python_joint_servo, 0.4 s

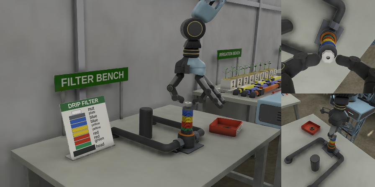R joints -1 16 34 134 -16 33 -158, 440 231 182, 1 0 -100, -90 -43 -1, 31, tips 0 -28 158, 30 125 157, 0 25 161, -30 122 159. Torso joints 510. Camera -202 1107 448, 70 -68 -21, -69 -72 1
arm.servo_j([-0.010, 0.278, 0.594, 2.339, -0.285, 0.581, -2.758])
arm.gripper.move(0.031)
arm.move_thumb(0.000, -0.028, 0.158)
arm.move_index(0.030, 0.125, 0.157)
arm.move_middle(0.000, 0.025, 0.161)
arm.move_ring(-0.030, 0.122, 0.159)
torso.move(0.510)

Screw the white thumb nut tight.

arm.servo_j([-0.009, 0.275, 0.595, 2.342, -0.282, 0.581, -2.760])
arm.gripper.move(0.020)
arm.move_thumb(0.000, -0.023, 0.157)
arm.move_index(0.030, 0.124, 0.158)
arm.move_middle(0.000, 0.020, 0.160)
arm.move_ring(-0.030, 0.125, 0.156)
